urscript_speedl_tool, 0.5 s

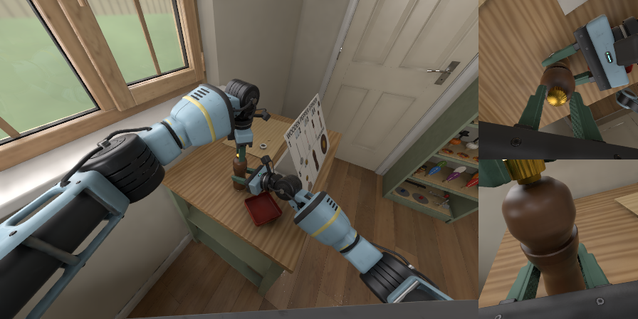R -2 486 424, -76 33 56, 59 0 81, 46. L 4 377 420, -1 100 0, 20 0 -98, 33. Base. Camera 567, 0 69 72, 100 0 0

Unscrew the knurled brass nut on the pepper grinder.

speedl(in_tool([0.000, 0.000, 0.000, 0.00, 0.00, 0.00]), a=5) # right
rq_move(171) # right
speedl(in_tool([0.000, -0.001, 0.003, 0.00, 0.00, 2.07]), a=5) # left
rq_move(180) # left
set_base([0.000, 0.000, 0.000])
